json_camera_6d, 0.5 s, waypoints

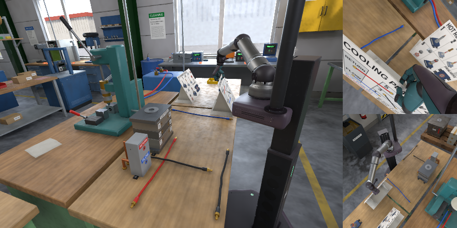R 437 -292 1575, 54 81 24, -81 41 42, 0, tips 18 37 107, 20 50 107, 6 46 62, -10 43 56, -22 42 51. Base. Camera 664, -6 -91 -42
{"arm": {"position": [0.437, -0.292, 1.575], "rotation": [-0.244, 0.423, -0.873, -0.807, 0.411, 0.424], "gripper": 0.000, "thumb": [0.018, 0.037, 0.107], "index": [0.020, 0.050, 0.107], "middle": [0.006, 0.046, 0.062], "ring": [-0.010, 0.043, 0.056], "little": [-0.022, 0.042, 0.051]}, "base": [0.000, 0.000, 0.000]}

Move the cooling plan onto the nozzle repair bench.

{"arm": {"position": [0.429, -0.288, 1.579], "rotation": [-0.243, 0.425, -0.872, -0.806, 0.413, 0.425], "gripper": 0.000, "thumb": [0.018, 0.033, 0.107], "index": [0.019, 0.053, 0.107], "middle": [0.006, 0.046, 0.062], "ring": [-0.010, 0.044, 0.055], "little": [-0.021, 0.041, 0.052]}, "base": [0.000, 0.000, 0.000]}
